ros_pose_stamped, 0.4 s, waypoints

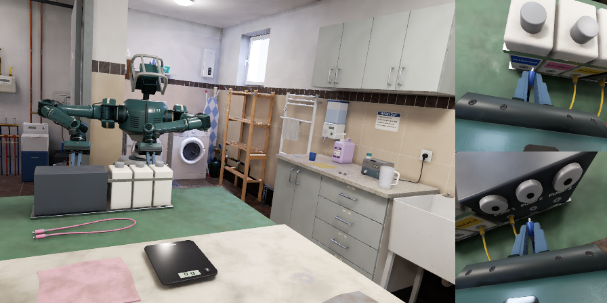R 544 -324 1013, 64 2 -77, 5 -100 1, 12. L 519 12 1017, 63 6 -77, 11 -99 1, 13. Base. Camera 2071 -132 1405, -93 32 -18, 30 95 10
right_pose: {position: {x: 0.5441, y: -0.3236, z: 1.0128}, orientation: {x: -0.941, y: -0.023, z: -0.339, w: 0.004}}
right_gripper: {position: 0.0122}
left_pose: {position: {x: 0.5193, y: 0.0119, z: 1.0167}, orientation: {x: -0.940, y: -0.053, z: -0.336, w: 0.013}}
left_gripper: {position: 0.0126}
base: {forward: 0.0000, left: 0.0000, turn_left: 0.000}

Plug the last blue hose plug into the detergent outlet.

right_pose: {position: {x: 0.5744, y: -0.3379, z: 0.9465}, orientation: {x: -0.937, y: -0.084, z: -0.338, w: 0.025}}
right_gripper: {position: 0.0000}
left_pose: {position: {x: 0.5129, y: 0.0237, z: 0.9522}, orientation: {x: -0.940, y: -0.055, z: -0.336, w: 0.015}}
left_gripper: {position: 0.0000}
base: {forward: 0.0000, left: 0.0002, turn_left: 0.000}
